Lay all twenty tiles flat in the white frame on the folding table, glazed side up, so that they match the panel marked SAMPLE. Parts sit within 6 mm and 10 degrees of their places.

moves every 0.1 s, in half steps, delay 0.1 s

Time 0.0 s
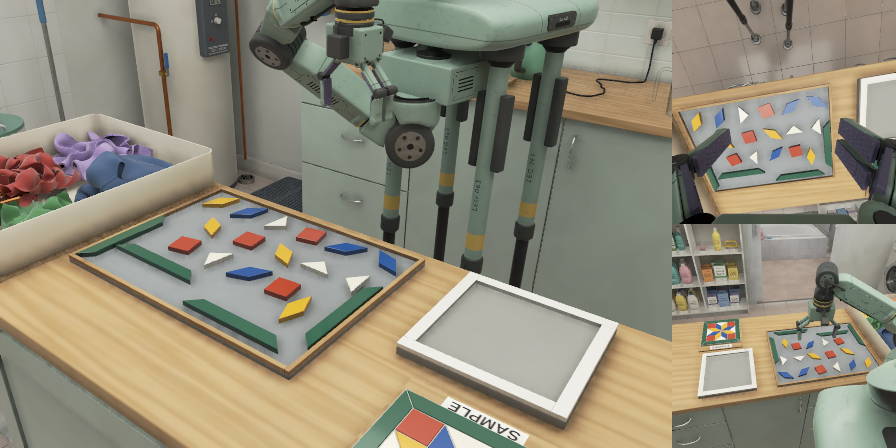C528 R508580505500600500569500428120e471562575

hold
B505501500
B518504500
B533507500
B543510500
B542510501
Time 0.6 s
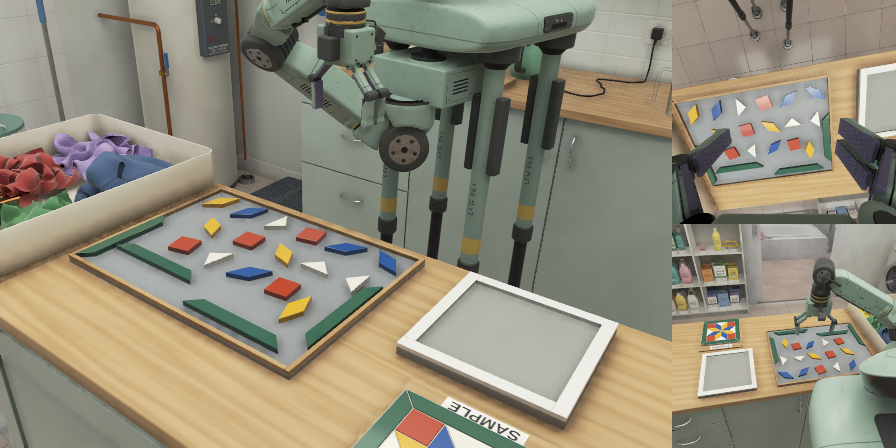C528 R503579497500600500569500428120e467562569

B531507501
B514503500
hold
hold
hold
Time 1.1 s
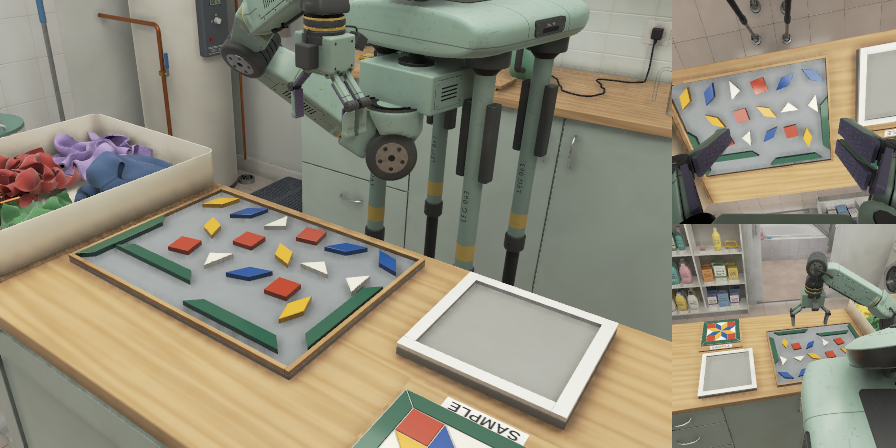C528 R497579488500600500569500428120e460562558

hold
hold
hold
R482512500500510500460
R461528497500522500460
R437544498500536500460
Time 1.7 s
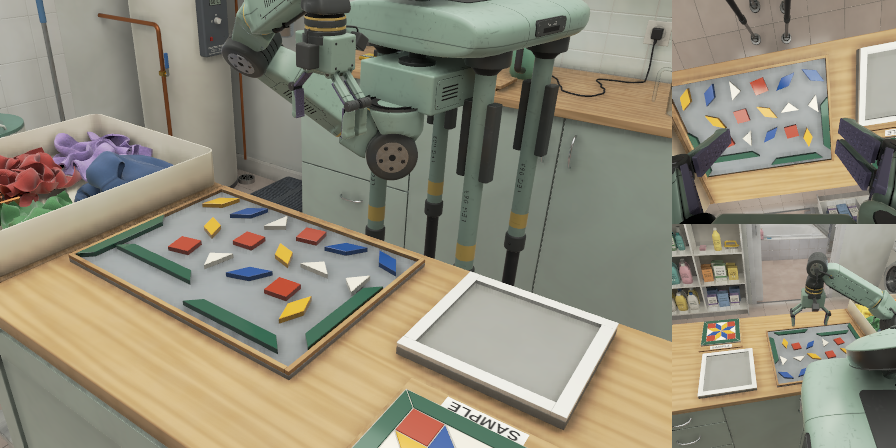C528 R496580488500600500567500426119e459563559

R420556495500546500460
R406566495500554500460
R396572493500560500460e488522544
R391576496498562501460e490520538
R393574495498560501460e490522529
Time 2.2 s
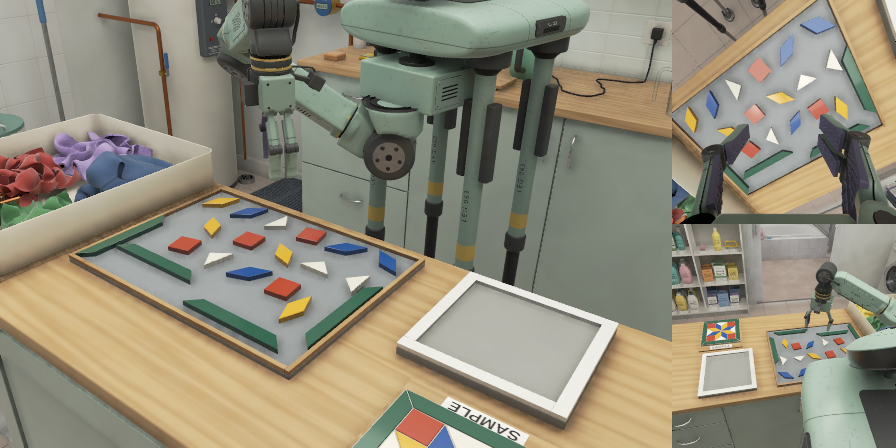C528 R473596486501600500528500404080e455569568

R390574494498562501462
R392574493499562503500
R390576494501564502500
R394572494498560501500
R406562495499550503500
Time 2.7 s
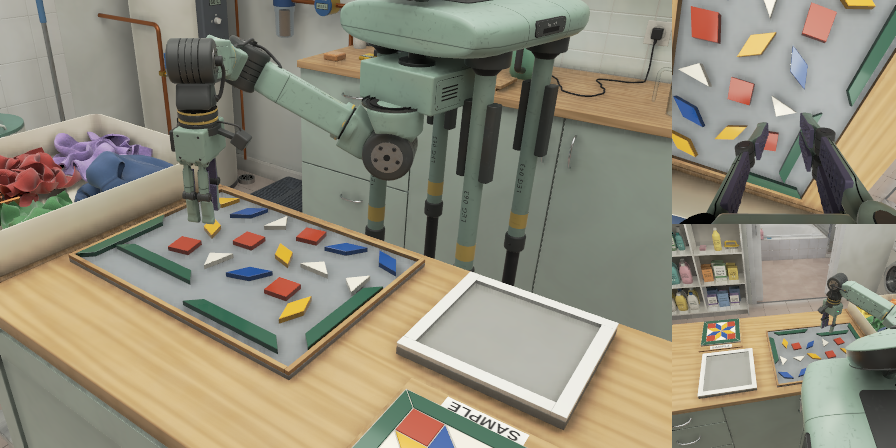C528 R444617485501600501470501405035e452575572

R420550495499540503500
R442536495499526503500
R458526496499516503500
R477518498
R487514497498502501500
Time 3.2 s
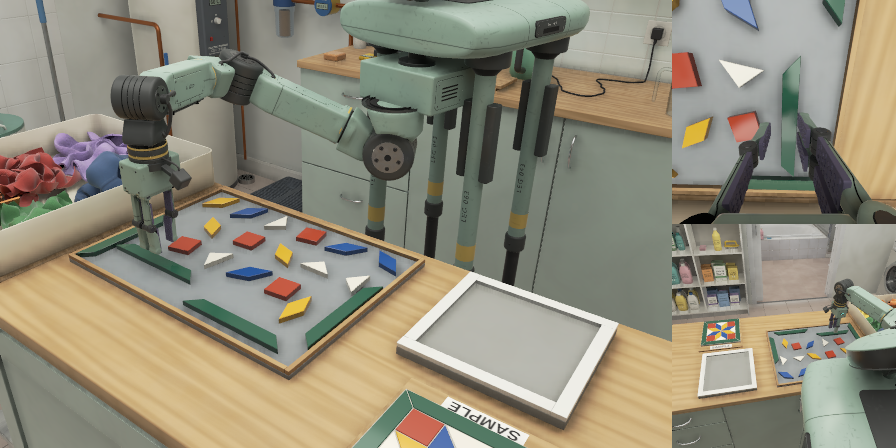C528 R424630484500600500441501419033e449581570

R495508498
hold
hold
hold
hold
R498512501
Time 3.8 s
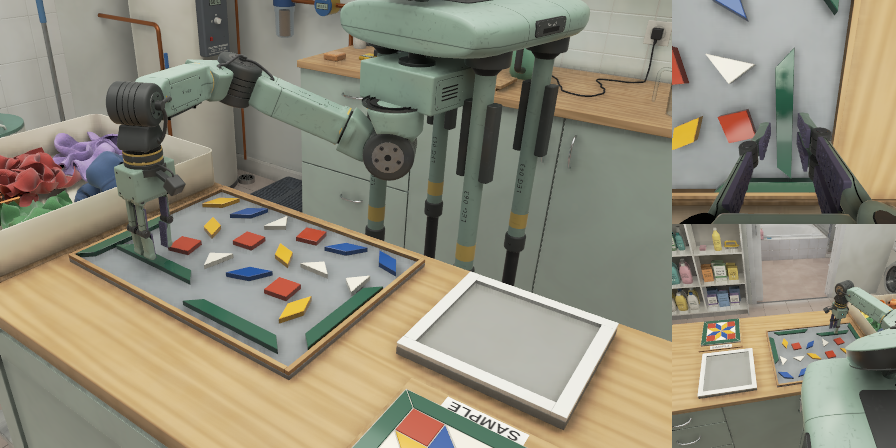C528 R423632484500600500440500420033e448582570

R498522501
R498526501
R500522500
R500516500
R500506500500500500486
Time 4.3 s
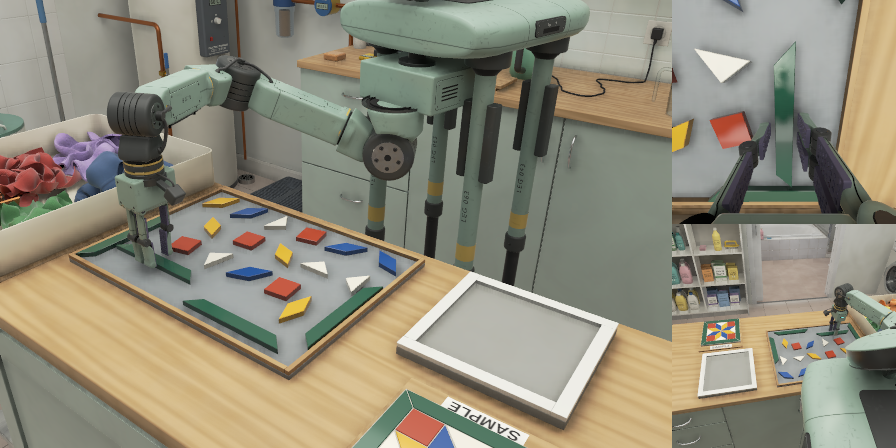C528 R422637484500600500440500420033e447585571

hold
hold
hold
hold
hold
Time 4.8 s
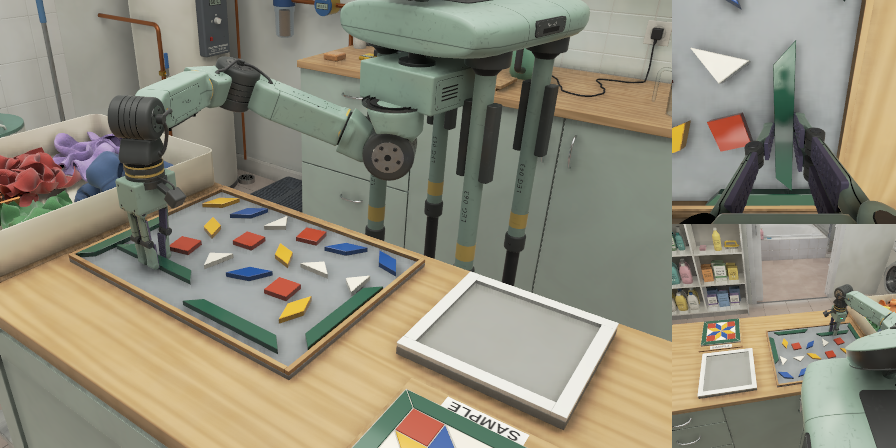C528 R422637484500600500440500420023e447585571

R500498500
R500488500
R504476498
R520466490
R540464478
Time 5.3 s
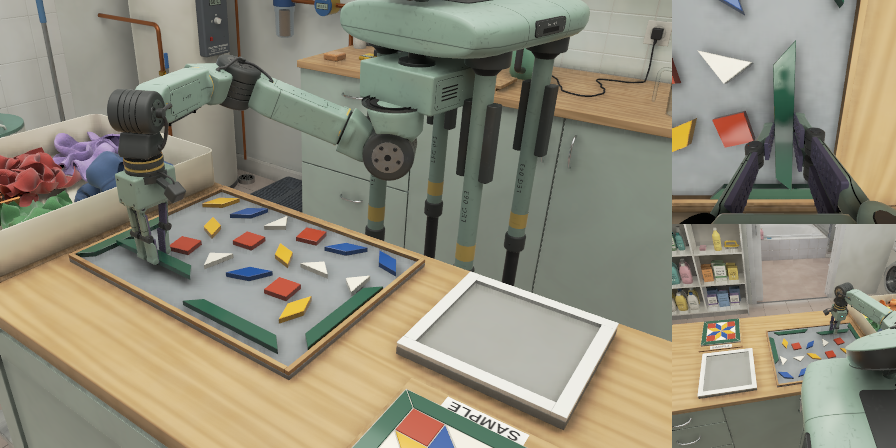C528 R423634484500600500440500420023e448584570

R566466463e503486474
R586470453e497500463
R601478443
R612484438
R616488436e508490436
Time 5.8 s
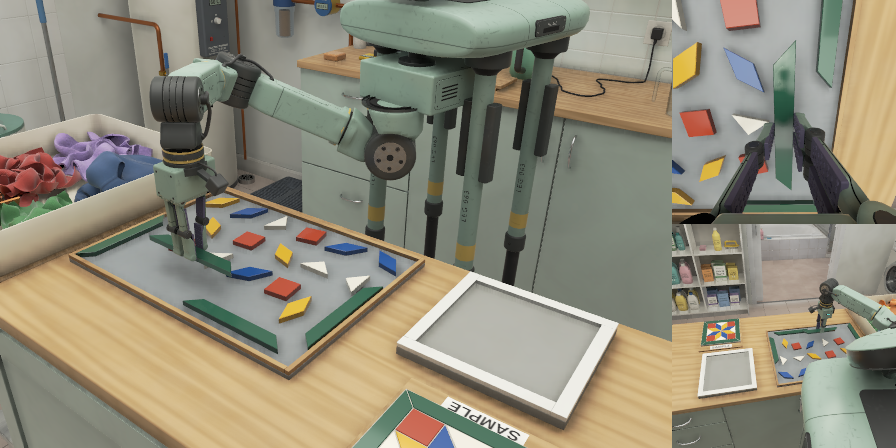C528 R445626472500600500440500420023e449581562

R616494436e502510428
R616498436e508506422
R616500436e518494420
R617500435
R616500436e527504411
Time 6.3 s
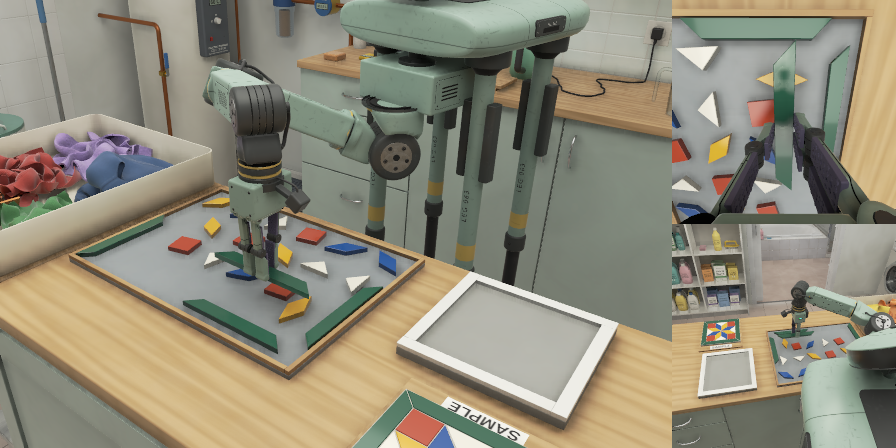C528 R476625455499600500440500420023e452579543

R617500435e532518402
R614500437e541510406
R617500435
R618498437
R617500438
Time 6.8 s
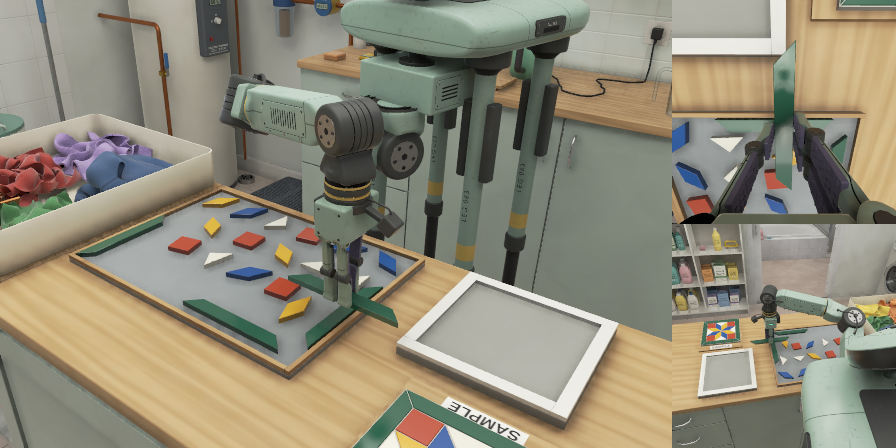C528 R508625437500600500440500420023e463580517

R616502436
R615504434
R614508437
R601512443
R585516451
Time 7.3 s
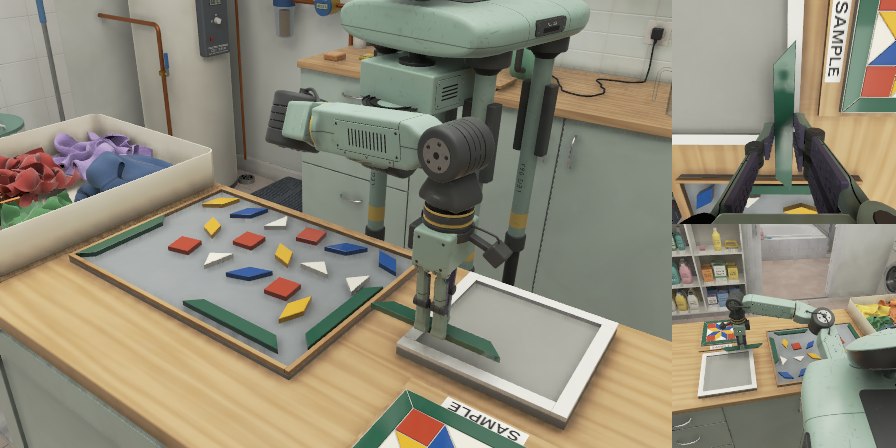C528 R539626421500600501440500420023e485580495

R563518464
R543518474
R523514484
R512512492
hold
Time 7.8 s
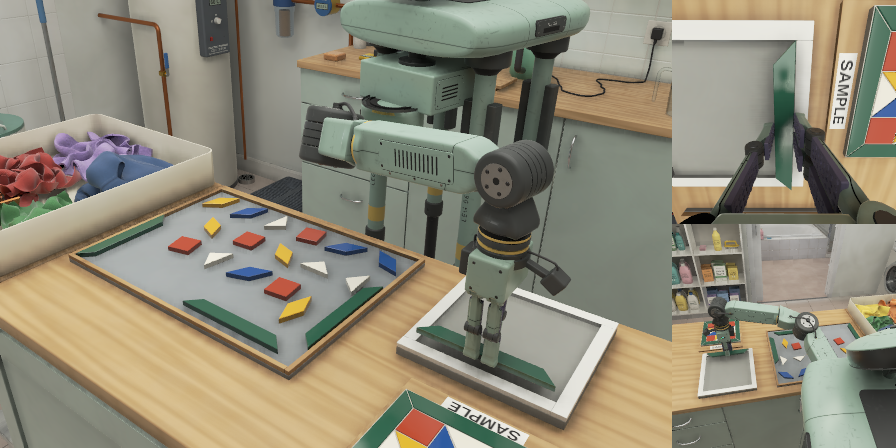C528 R553631413500600500440500420023e500584486

hold
hold
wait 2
R500502500
R499504498
R499508498
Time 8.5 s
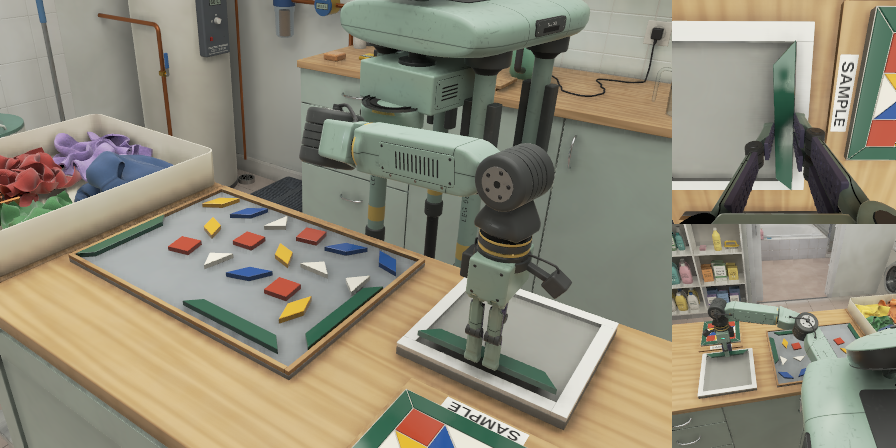C528 R553632413500600500440500420023e500584485

R500506500
R501506502
R500504500
R500506500
R500506500
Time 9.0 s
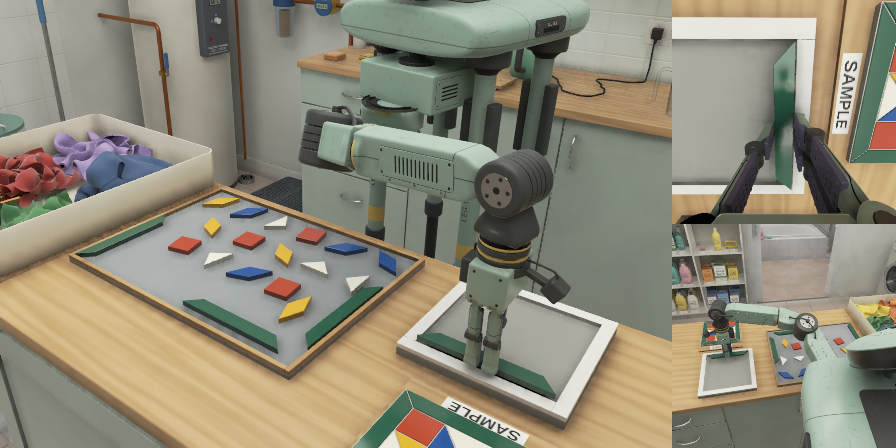C528 R553634413500600500440500420023e499585485

R500504500
R499502498
hold
R499500498
R499500498500500500510
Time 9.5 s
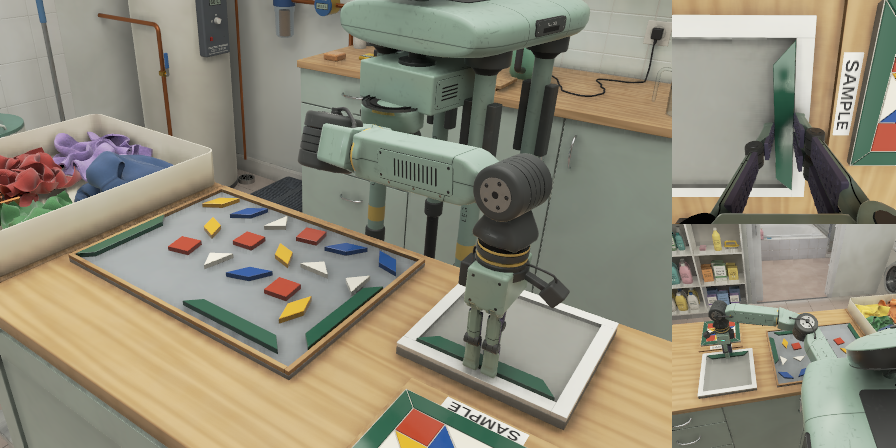C528 R553635413500600500440500420023e499586485

R500500500500500500505
hold
hold
hold
hold
R500490500
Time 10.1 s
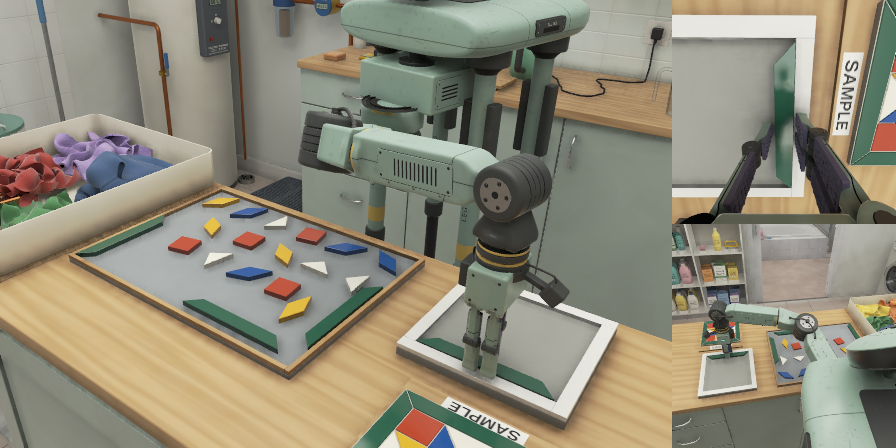C528 R553635413500600500440500420028e499586485

R496478502
R480474505
R461478511500500500503
R436482519
R417482526
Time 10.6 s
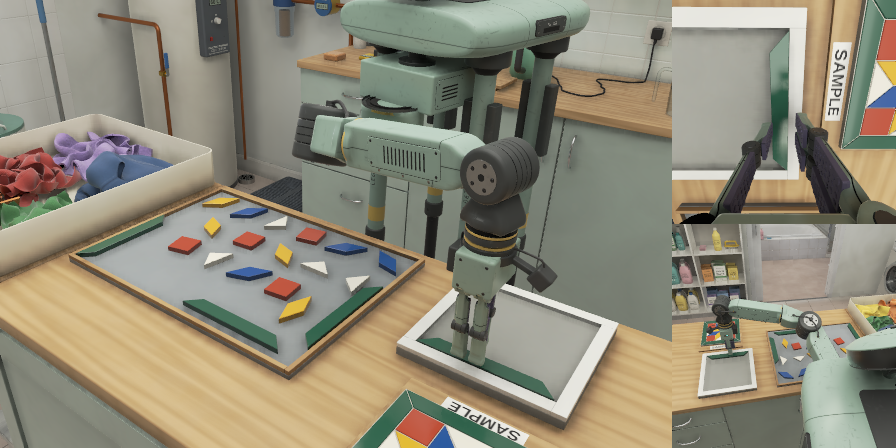C528 R547629415500600499440500420028e497583487

R400484532
R390490534
R385494534
R385498534
R389500533
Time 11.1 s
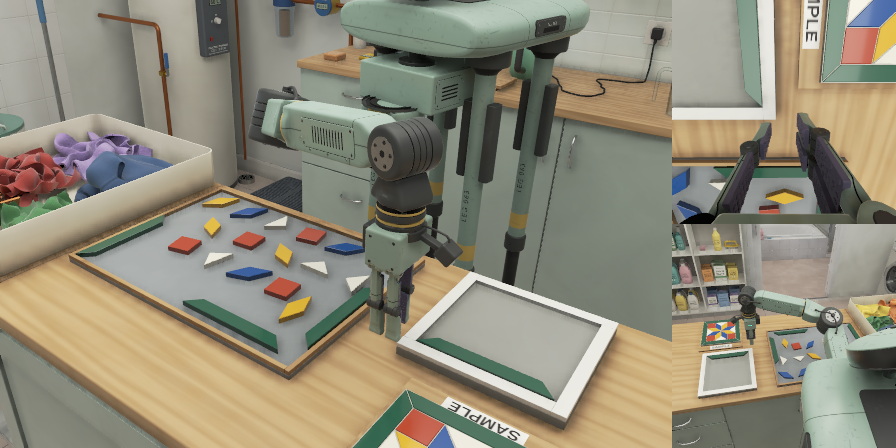C528 R518626423500600499440499420031e478581500

R389500533
R389500533
R385502534
R386504536
R388508535
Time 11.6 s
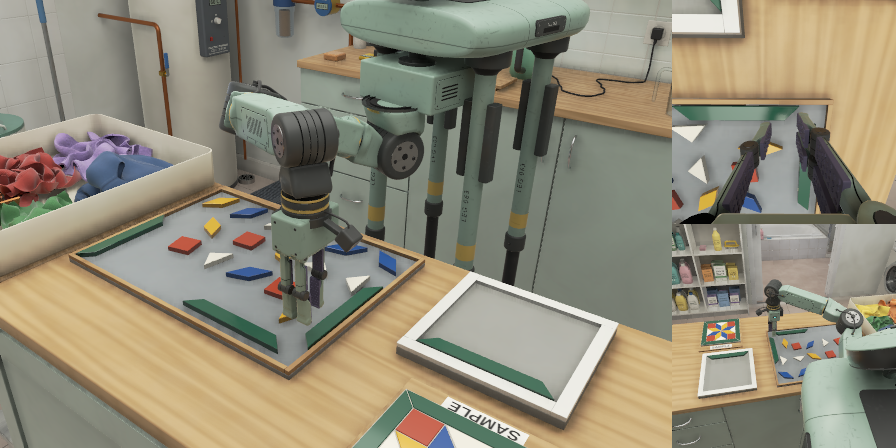C528 R488627432500600499440500420031e463583516

R402510528
R419512525
R440514519
R457514512
R474514506
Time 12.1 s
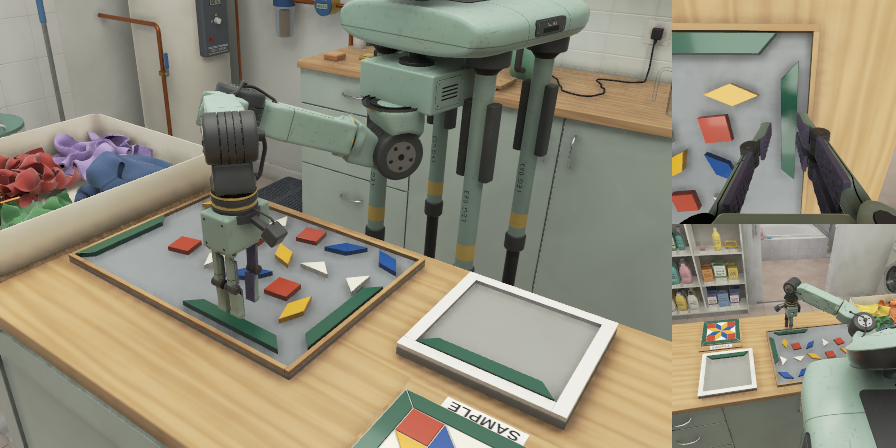C528 R466630439500600499440500420031e455586527

R488510504
R496506502
hold
R500500500
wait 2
R500510500
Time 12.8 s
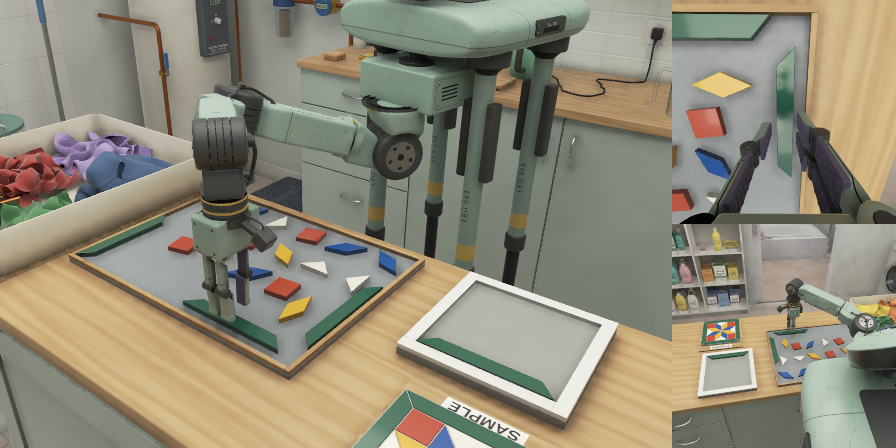C528 R463632439500600500440500420031e454587528

R500522500
R498528501
R499524498
R499514498
R500506500500502500488
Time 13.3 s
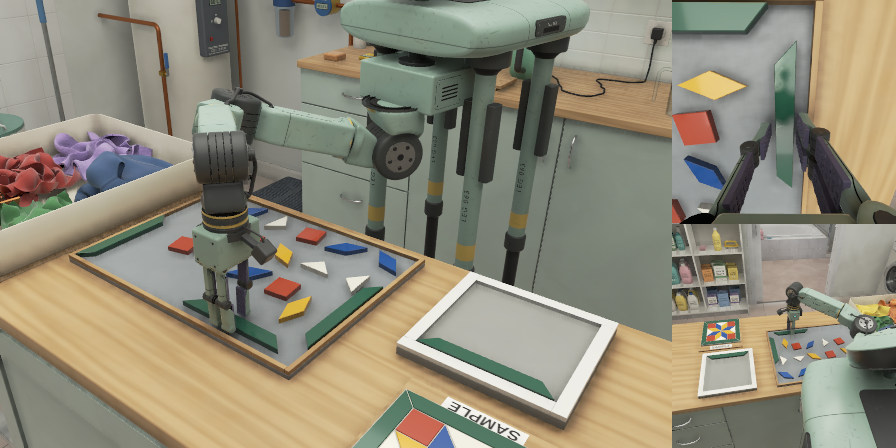C528 R463637439500600500440500420031e453589528

hold
hold
hold
hold
hold
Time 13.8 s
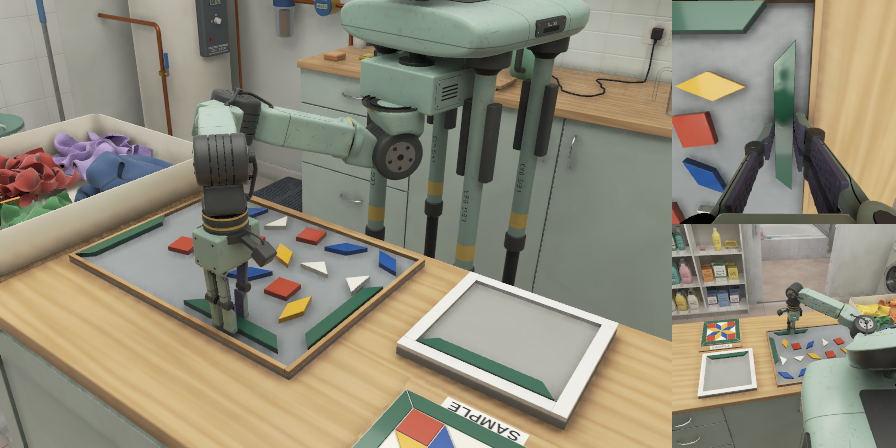C528 R463637439500600500439500420023e453589528

R500498500
R500488500
R504474500
R519466502500508500500
R538464501500520500500
R561466501500534500500
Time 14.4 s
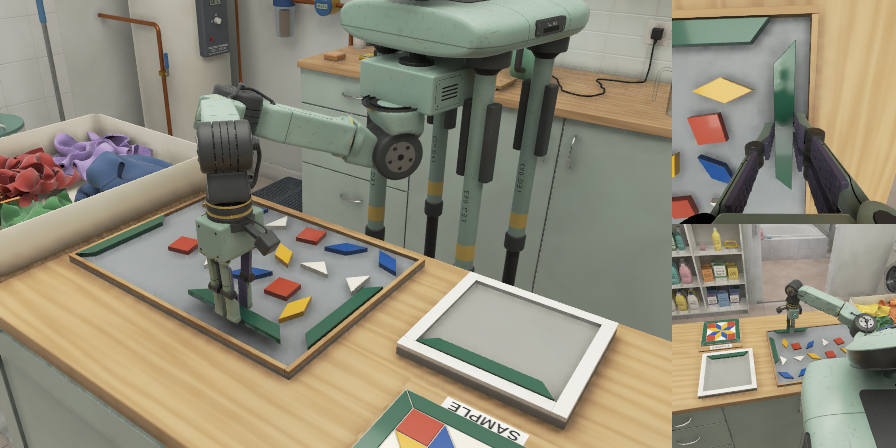C528 R467631440500600499434500425023e454586528

R580470503500544500500
R595476507502552499500
R602482508502556499500e520478481
R610490506500560500500e517490476
R607496505500560500500e515504468
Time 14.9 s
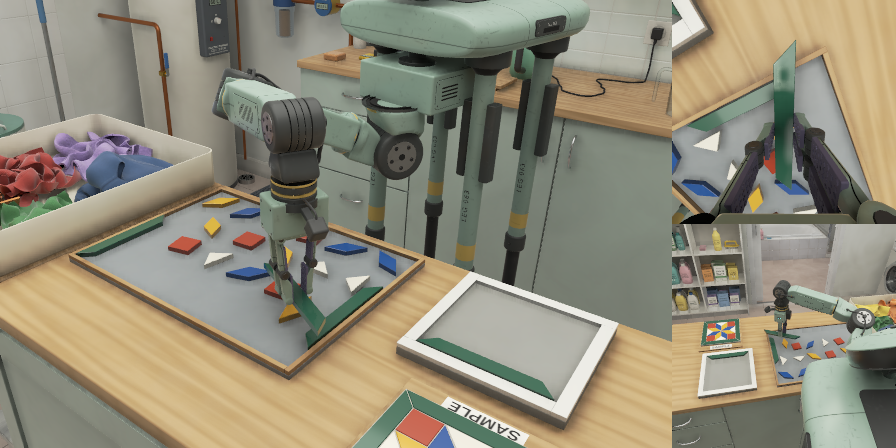C528 R493625441499600500406499465023e459579524

R606498506499560498500e518506464
R607500505501560497500e526496463
R608500507501560497500e530500456
R607500505500560500500e532502453
R606506506500560500500e533510450
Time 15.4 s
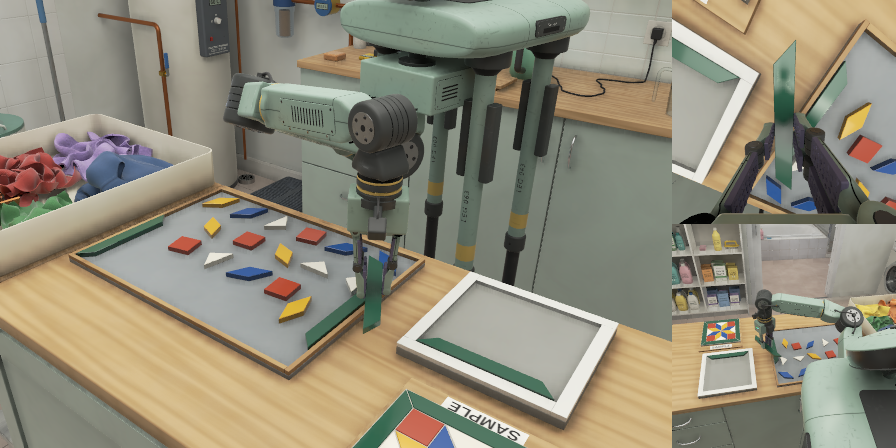C528 R519625443500600500401500514023e465579515

R608508507499558498500e540502451
R594512505499550498500e537502457
R580514503500540500500e532514457
R557518503500526500500e523520466
R539518503500514500500
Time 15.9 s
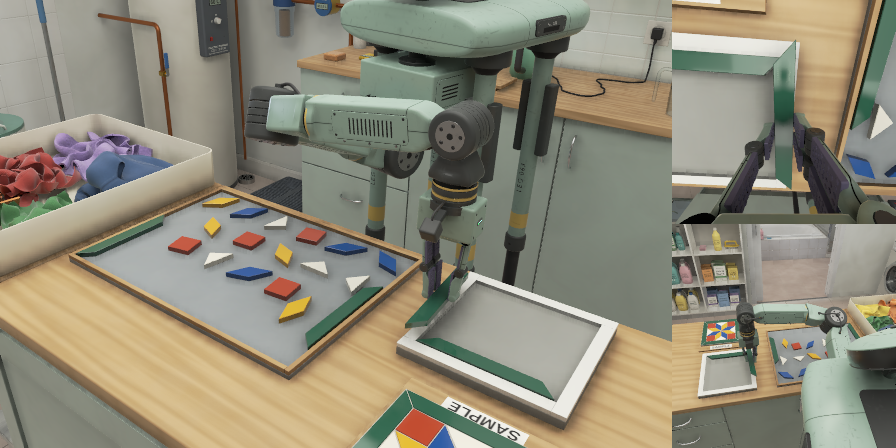C528 R545629444499600500418499558023e476582501

R523514502499506498500
R512510501
R504506500
hold
hold
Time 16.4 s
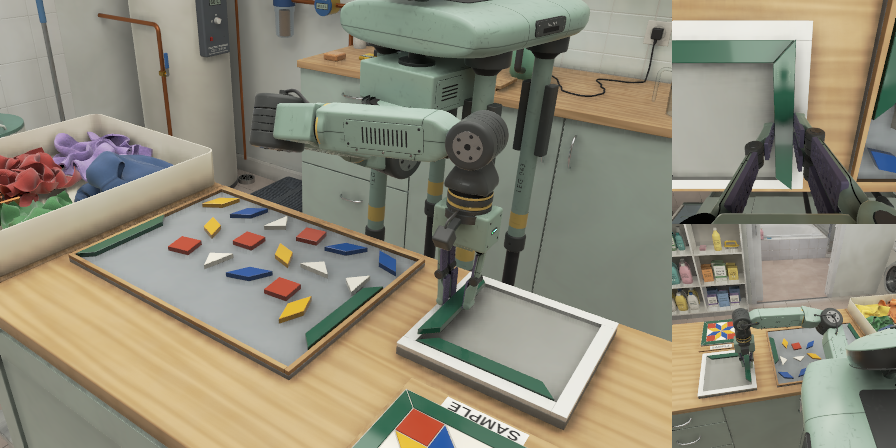C528 R548631445500600500420500560023e478583499

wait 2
R500502500
R500504500
R500506500
R500508500
R500506500
R499504498
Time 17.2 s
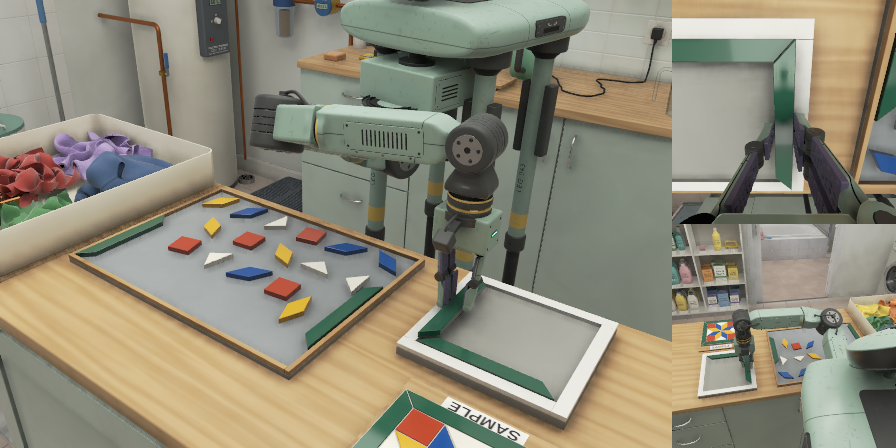C528 R549633445500600500420500560023e477583499

R499504498
R500506500
R500506500
R498504501
R498502501
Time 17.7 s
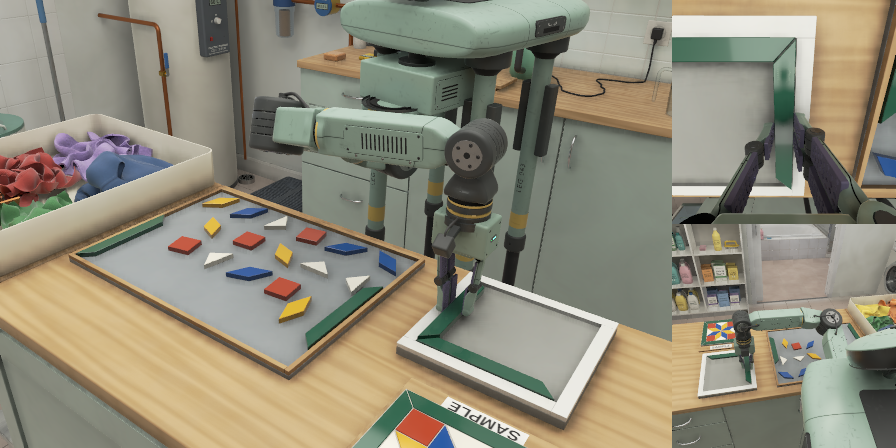C528 R548634444500600500420500560023e477584499

hold
R500500500500500500510
R500500500500500500505
hold
hold
